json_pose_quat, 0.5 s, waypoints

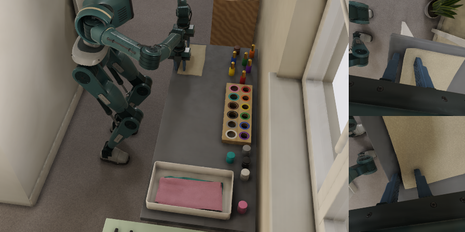R 413 -85 14, 6 0 -100, 100 -1 6, 30. L 406 107 13, 5 1 -100, 100 0 5, 30. Base. Camera 643 -1635 1399, -11 66 -75, 99 17 0
{"right": {"position": [0.413, -0.085, 0.014], "rotation": [0.022, 0.712, 0.701, 0.021], "gripper": 0.030}, "left": {"position": [0.406, 0.107, 0.013], "rotation": [0.014, 0.707, 0.707, 0.024], "gripper": 0.030}, "base": [0.000, 0.000, 0.000]}

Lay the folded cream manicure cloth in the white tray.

{"right": {"position": [0.415, -0.086, 0.011], "rotation": [0.022, 0.712, 0.701, 0.020], "gripper": 0.000}, "left": {"position": [0.408, 0.107, 0.010], "gripper": 0.000}}
